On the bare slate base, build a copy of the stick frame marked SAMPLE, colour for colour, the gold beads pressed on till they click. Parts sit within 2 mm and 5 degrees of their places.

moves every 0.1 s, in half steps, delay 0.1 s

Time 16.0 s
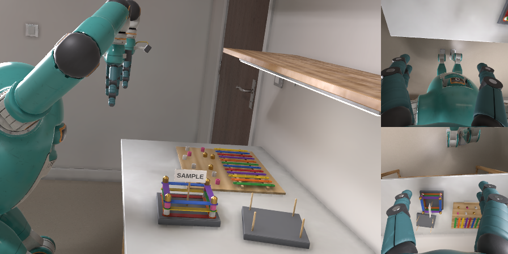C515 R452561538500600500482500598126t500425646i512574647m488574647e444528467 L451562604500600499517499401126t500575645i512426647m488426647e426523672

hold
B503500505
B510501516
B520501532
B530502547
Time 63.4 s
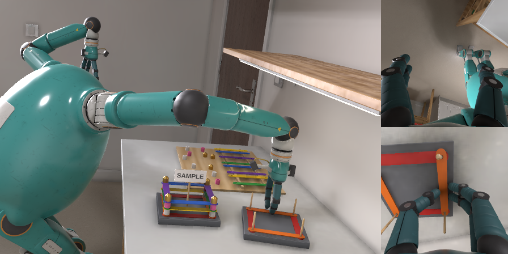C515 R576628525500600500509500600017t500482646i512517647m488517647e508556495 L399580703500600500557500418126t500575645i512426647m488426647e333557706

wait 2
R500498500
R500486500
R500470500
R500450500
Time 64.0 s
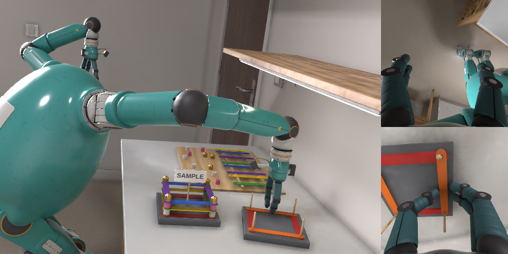C515 R576627525500600500509500600020t500481645i512518646m488518647e508556495 L399580703500600500557500418126t500575645i512426647m488426647e333557706

R498436502
R492438519
R481452542
R469476571
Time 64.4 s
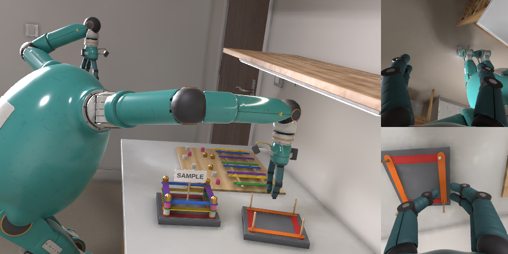C515 R575615526500600500509500600020t500481645i512518646m488518647e507555494 L399580703500600500557500418126t500575645i512426647m488426647e333557706

R461498588
R456508595500502500500
R456510595
R456510593e522496529
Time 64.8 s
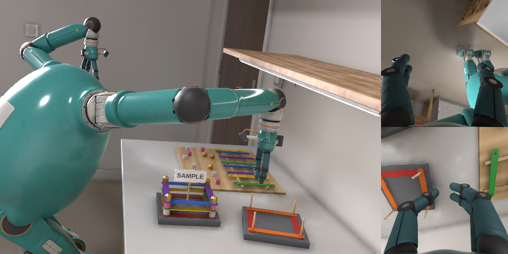C515 R567612545500600500510500600020t500481645i512518646m488518647e509554496 L399580703500600500557500418126t500575645i512426647m488426647e333557706

R456510595
R458508595
R456512595502502502500
R458510593
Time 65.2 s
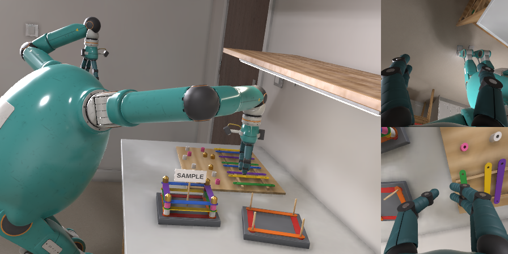C515 R558614566501600499510501600020t500481645i512518646m488518647e515554503 L399580703500600500557500418126t500575645i512426647m488426647e333557706

R456508593e533494559
R456508593e530490562
R458508595
R458508595500502500500
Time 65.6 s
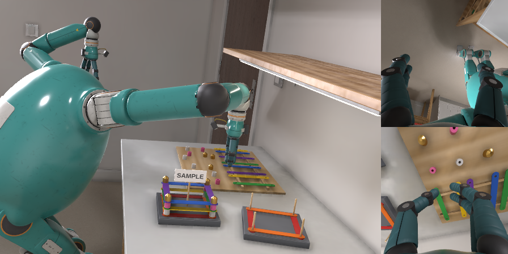C515 R548616587500600500511500599020t500481645i512518646m488518647e522552516 L399580703500600500557500418126t500575645i512426647m488426647e333557706

R456508595
R456508595
R458510593e516496581
R458510595
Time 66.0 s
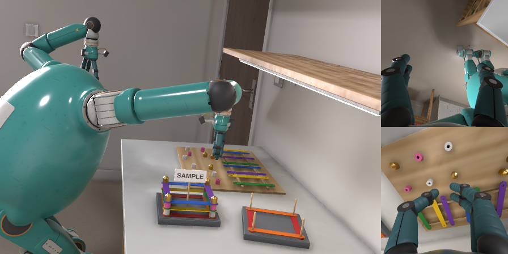C515 R539618608500600499512501599020t500481645i512518646m488518647e528553533 L399580703500600500557500418126t500575645i512426647m488426647e333557706

R458508595502502500500
R458508595
R458508593e495500590
R456508593
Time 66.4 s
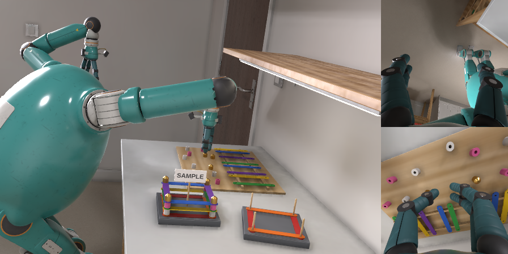C515 R529620629500600500513500599020t500481645i512518646m488518647e530553554 L399580703500600500557500418126t500575645i512426647m488426647e333558706

R456508595
R460508590
R463508584500502500500
R469506567e473502567
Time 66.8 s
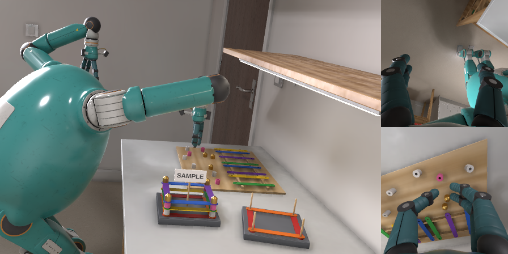C515 R520622650500600500513500599020t500481645i512518646m488518647e527555575 L399580703500600500557500418126t500575645i512426647m488426647e333558706

R475504551
R486502528
R494502513502500500500
hold
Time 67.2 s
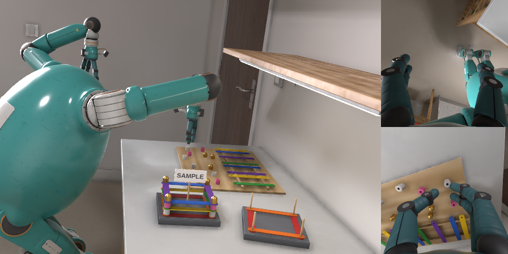C515 R514623661500600499514501599020t500481645i512518646m488518647e522556587 L399580703500600500557500418126t500575645i512426647m488426647e333558706

hold
R500500500
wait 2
R496510499
R494522501
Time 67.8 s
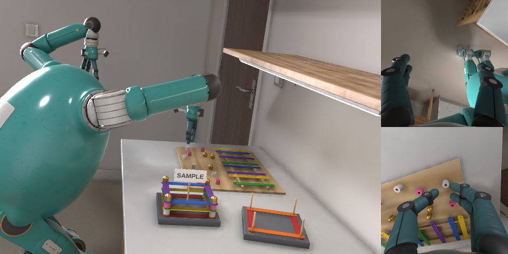C515 R514623662500600500514500599020t500481645i512518646m488518647e522556587 L399580703500600500557500418126t500575645i512426647m488426647e333558706

R496530501
R498530502
R498526500
R498518500
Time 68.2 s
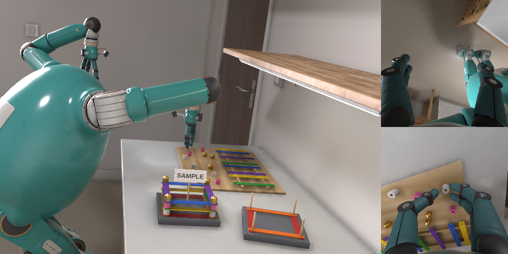C515 R513629662500600500514500599020t500481645i512518646m488518647e522559588 L399580703500600500557500418126t500575645i512426647m488426647e333558706

R500508500
R500502500
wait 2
Rt500505500i500495500m500494500
hold
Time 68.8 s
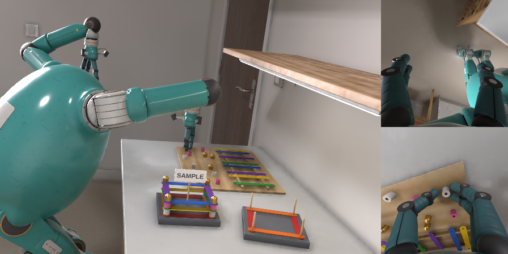C515 R513631662500600500514500599020t500481645i512518646m488518647e522560588 L399580703500600500557500418126t500575645i512426647m488426647e333558706

Rm500494500
Rt500505500i500495500m500494499
Rt500505500i500495500m500494499
Ri500495500m500494500
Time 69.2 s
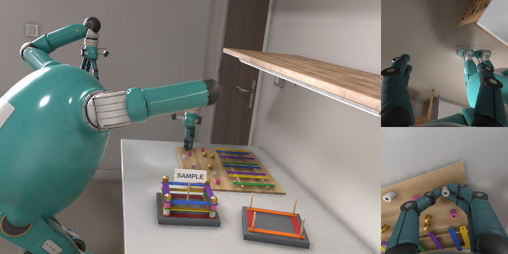C515 R513631662500600500514500599009t500486645i512513647m488512647e522560588 L399580703500600500557500418126t500575645i512426647m488426647e333558706

Rt500501500i500499500m500499500
Rt500504497i500497498m500497498
Rt500508496i500495497m500495497
Rt500509496i500494497m500494497
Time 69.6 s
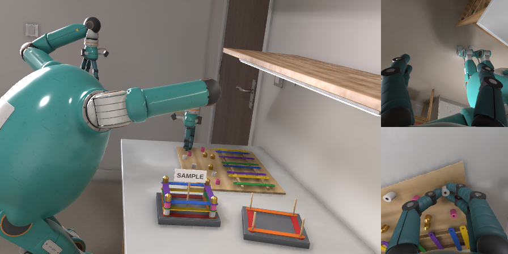C515 R513631662500600500514500599006t500487645i512511647m488510647e522560588 L399580703500600500557500418126t500575645i512426647m488426647e333558706

R500492500
R500478500i500494498
R503460494
R508444485500502500500i500493497m500497499
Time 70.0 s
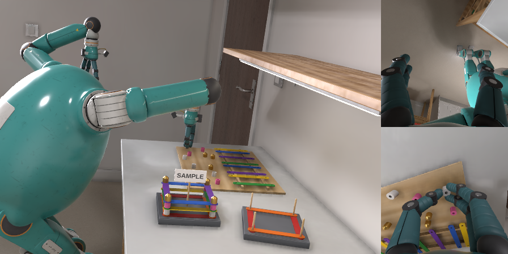C515 R513628662500600500514500599002t500489645i512512647m488507645e522559588 L399580703500600500557500418126t500575645i512426647m488426647e333558706

R517450460500506500500e512464457
R531472429500510500500
R542490409500514500500
R545496401500514500500i500491497m500499500
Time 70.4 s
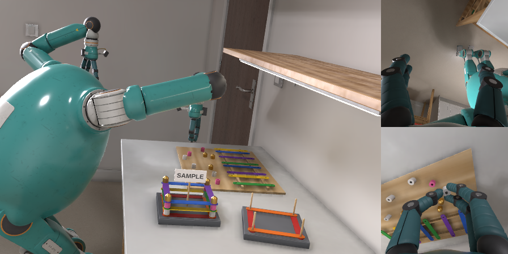C515 R518619651500600501519499598002t500490644i512512646m488506645e525553578 L399580703500600500557500418126t500575645i512426647m488426647e333557706

R543494403500514500500e519490400
R543496403500514500500e510490403
R543496403500514500500e505494402
R545496403500514502500e498496403
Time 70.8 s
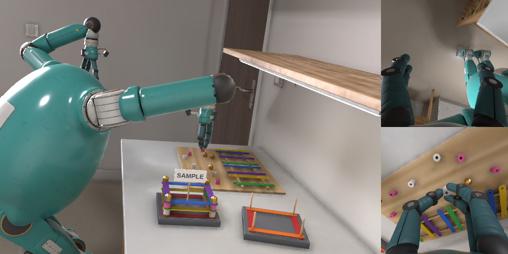C515 R528619629501600502530498595002t500490644i512512647m488506645e530551555 L399580703500600500557500418126t500575645i512426647m488426647e333557706

R544494405500514502500i500493497
R542496405498514500500
R543496403498514500500
R542496405500514500500
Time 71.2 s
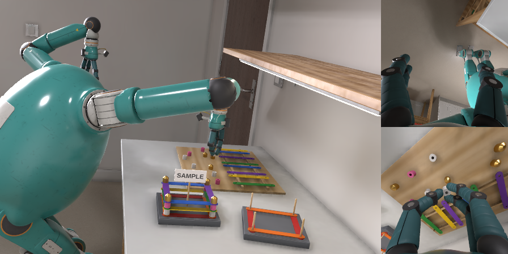C515 R538617607500600502540498592002t500490644i512512647m488506645e528551534 L399580703500600500557500418126t500575645i512426647m488426647e333558706

R545496403500514500500
R545494403500514500500
R542494405500514500500
R545492403500514498500
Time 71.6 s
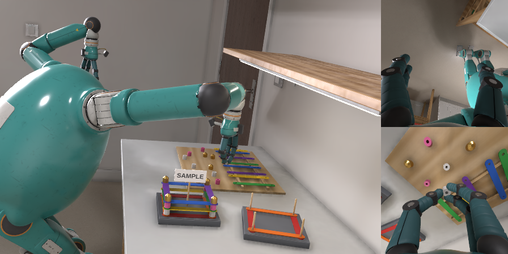C515 R547616586500600503550498587002t500490644i512512647m488506645e522553515 L399580703500600500557500418126t500575645i512426647m488426647e333558706

R544492405500514498500
R542490405498514500500t500505498i500491497m500501500
R542490405498514500500
R545490403500514500500
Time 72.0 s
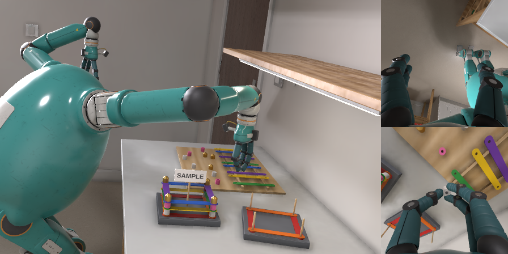C515 R557614564501600502559497581002t500490644i512512647m488506645e513554502 L399580703500600500557500418126t500575645i512426647m488426647e333558706

R544490405500514500500
R544488405500514498500
R544490405500514498500
R545496403500514498500
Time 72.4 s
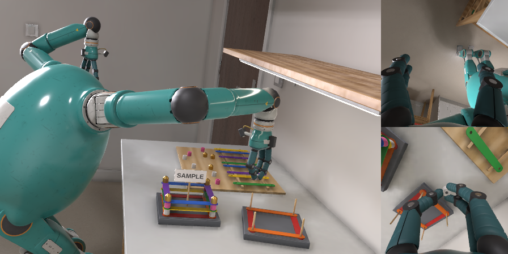C515 R567612542502600503567496574002t500490644i512512647m488507645e507554494 L399580703500600500557500418126t500575645i512426647m488426647e333558706

R544500405498514500500
R544500405498514500500
R545500403500514498500
R545500403500514498500
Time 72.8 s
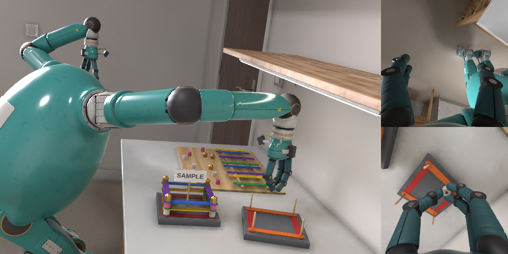C515 R576612521502600503575496566002t500490644i512512647m488507645e504554492 L399580703500600500557500418126t500575645i512426647m488426647e333558706

R544502405498514498500
R544502405498514500500
R542500411500512500500i500491496
R536500424500510498500e534506537
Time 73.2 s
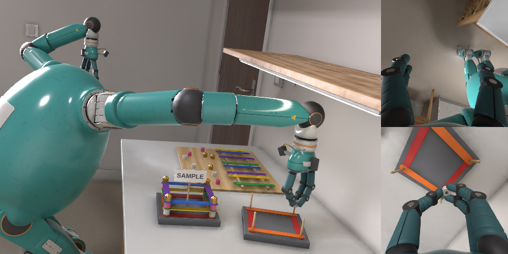C515 R586612499503600503581496558002t500490644i512512647m488507645e508555495 L399580703500600500557500418126t500575645i512426647m488426647e333558706

R528504441498508498500
R521504458498506498500
R511508477498504500500
R503506490
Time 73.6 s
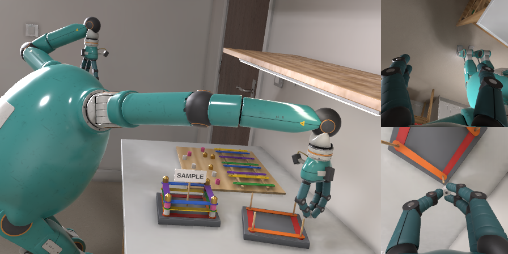C515 R591613488504600503584495554002t500490644i512511647m488507645e515557503 L399580703500600500557500418126t500575645i512426647m488426647e333558706

hold
R500500500
hold
hold
hold
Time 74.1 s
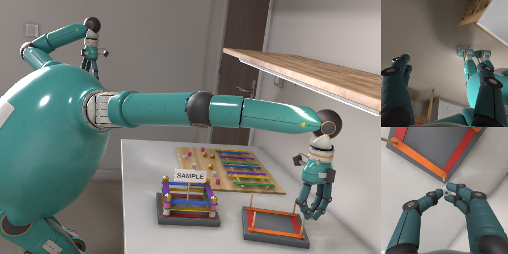C515 R591613488504600503584495553002t500490644i512511647m488507645e516558503 L399580703500600500557500418126t500575645i512426647m488426647e333558706

hold
R493500507504502499500
R484502514510502499500
R484504514508500499500
R491508509
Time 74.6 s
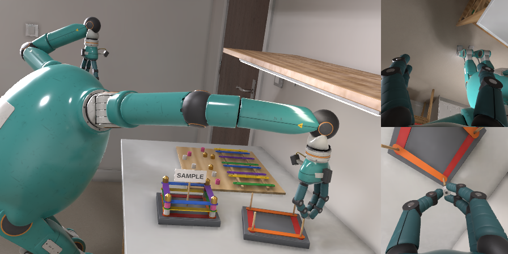C515 R589613489504600507585493552002t500490644i512511647m488507645e513557500 L399580703500600500557500418126t500575645i512426647m488426647e333558706

R498510504502500500500i500490495m500501501
R500514502
R500520500
R498528500
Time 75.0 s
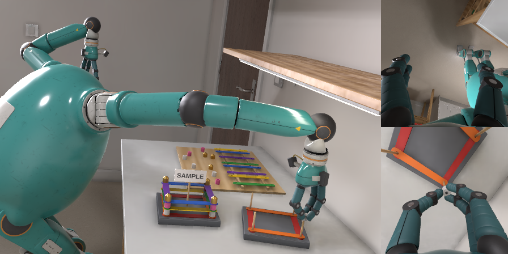C515 R588616490504600508585492552002t500490645i512511646m488507646e512557498 L399580703500600500557500418126t500575645i512426647m488426647e333558706

R498538500
R500544500
R500538500
R500530500
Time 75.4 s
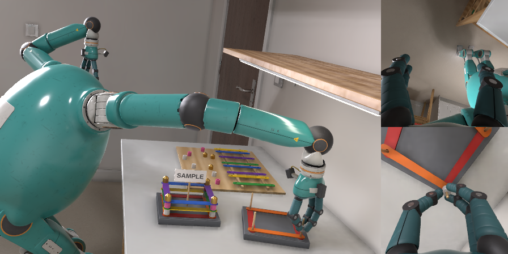C515 R588625490504600508585492552002t500490645i512511646m488507646e512558498 L399580703500600500557500418126t500575645i512426647m488426647e333558706

R500516500
hold
hold
Rt500504498i500493497
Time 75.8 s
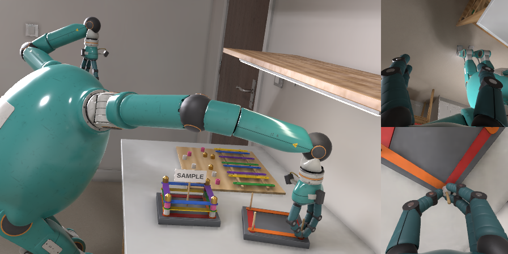C515 R588628490504600508585492553002t500490645i512511646m488507646e512559498 L399580703500600500557500418126t500575645i512426647m488426647e333558706

Rt500501499i500498499
Rt500499500i500501500m500501500
Rt500498500i500502500m500503500
Rt500497500i500503500m500504500
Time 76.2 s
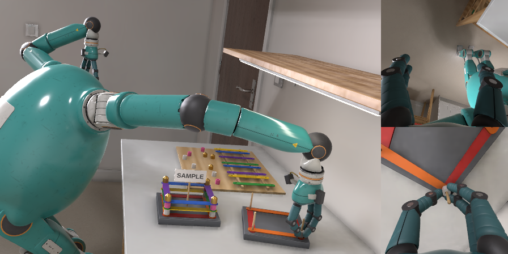C515 R588628490505600508585492553004t500489645i512513646m488507646e512559498 L399580703500600500557500418126t500575645i512426647m488426647e333558706

Rt500496500i500503499m500506500
Rt500494501i500505500m500510501
Ri500505500m500510501
Ri500502501m500506501
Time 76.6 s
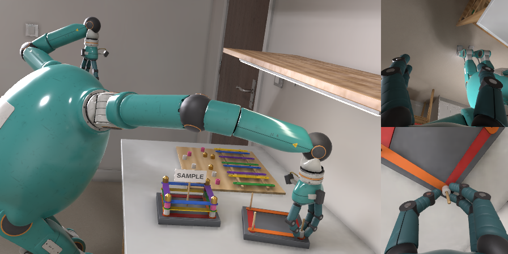C515 R588628490505600508585492553015t500484645i512517646m488514646e512559498 L399580703500600500557500418126t500575645i512426647m488426647e333558706

Rm500502500
Rt500499500
Ri500499500
R500498500
R500486500
R500470500
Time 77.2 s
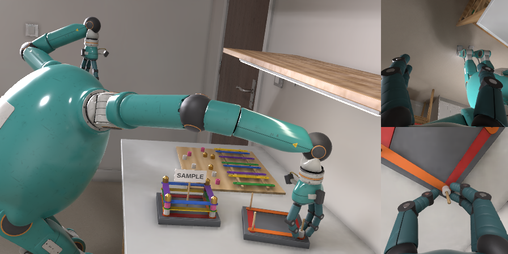C515 R588627490504600508585492553020t500481645i512518647m488518646e512559498 L399580703500600500557500418126t500575645i512426647m488426647e333558706

R500450500
R498436504
R487440523
R476458545
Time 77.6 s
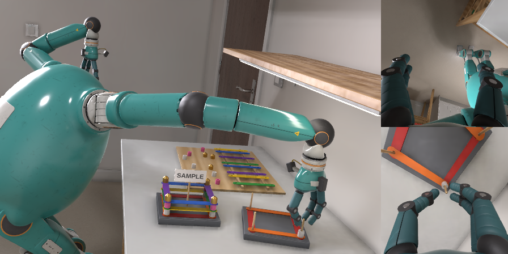C515 R588617491505600508585492553020t500481645i512518647m488518646e511557498 L399580703500600500557500418126t500575645i512426647m488426647e333558706

R463480568
R453498583498498502500
R448502590
R448502592
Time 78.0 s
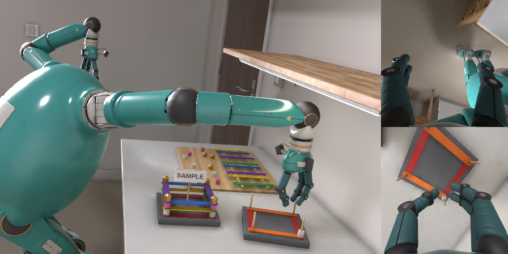C515 R581612505504600507584493553020t500481645i512518647m488518646e503555491 L399580703500600500557500418126t500575645i512426647m488426647e333558706

R448502592500500502500
R448502592
R448500592500498502500e500506498
R450500592
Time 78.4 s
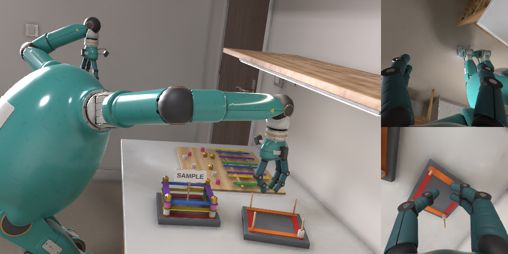C515 R569612525504600506584493553020t500481645i512518647m488518646e499554488 L399580703500600500557500418126t500575645i512426647m488426647e333558706

R450502594500500502500
R450508588
R450510588500498502500
R450512590500498502500
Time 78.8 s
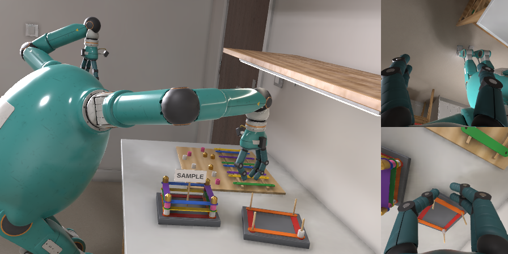C515 R558613545503600505584495553020t500481645i512518647m488518646e502554490 L399580703500600500557500418126t500575645i512426647m488426647e333558706

R450512592500500502500
R450512590500500502500
R450510590
R450510588500498502500
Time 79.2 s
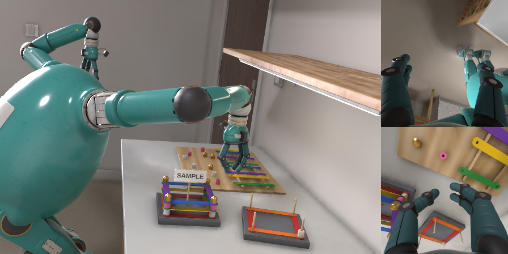C515 R547615566502600504584496554020t500481645i512518647m488518646e509554497 L399580703500600500557500418126t500575645i512426647m488426647e333558706

R450512588498498502500e543492560
R450512590e542488568
R450508590
R450510590500500502500
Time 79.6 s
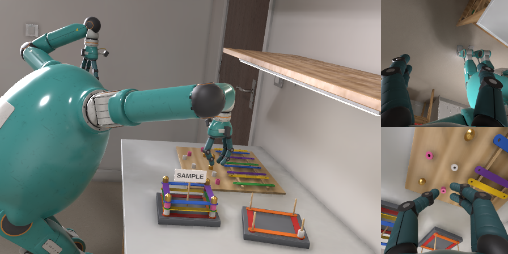C515 R536618586502600502583497555020t500481645i512518647m488518646e519552511 L399580703500600500557500418126t500575645i512426647m488426647e333557706

R450512590
R452512589500500502500
R452510591e524498600
R450510590500498502500e515492601
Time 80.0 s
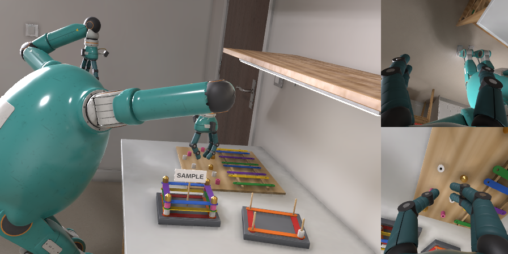C515 R525620606501600502583498555020t500481645i512518647m488518646e527552530 L399580703500600500557500418126t500575645i512426647m488426647e333557706

R453510585
R458508579500500500500
R466506564500500500500
R474506547
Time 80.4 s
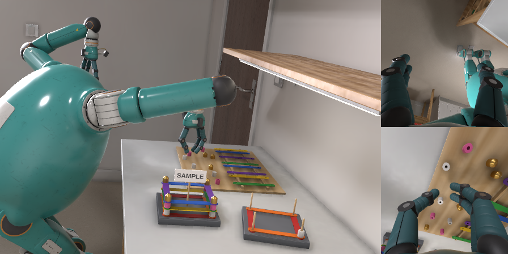C515 R515622625500600501583500556020t500481645i512518647m488518646e530552551 L399580703500600500557500418126t500575645i512426647m488426647e333558706

R484504528500500500500
R492502513
hold
hold
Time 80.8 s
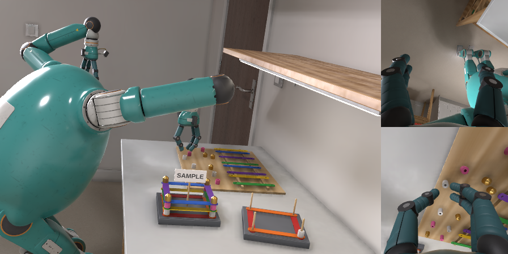C515 R511623632500600500583500556020t500481645i512518647m488518646e529553560 L399580703500600500557500418126t500575645i512426647m488426647e333558706

hold
hold
hold
R500510500
R498522502
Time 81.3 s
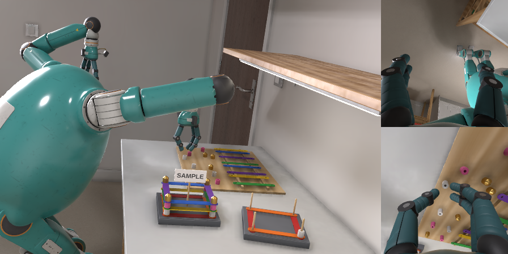C515 R511623632500600500583500556020t500481645i512518647m488518646e529553560 L399580703500600500557500418126t500575645i512426647m488426647e333558706

R496532501
R498534502
R500526500
R500516500
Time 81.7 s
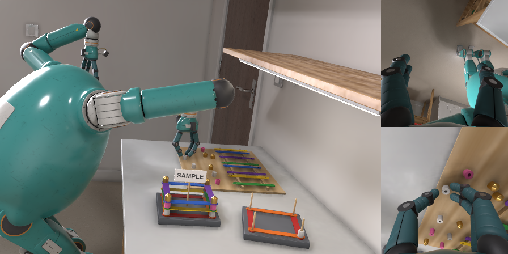C515 R510630633500600500583500556020t500481645i512518647m488518646e530556561 L399580703500600500557500418126t500575645i512426647m488426647e333558706

R500508500
hold
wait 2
Rt500505500i500495500m500495500
hold
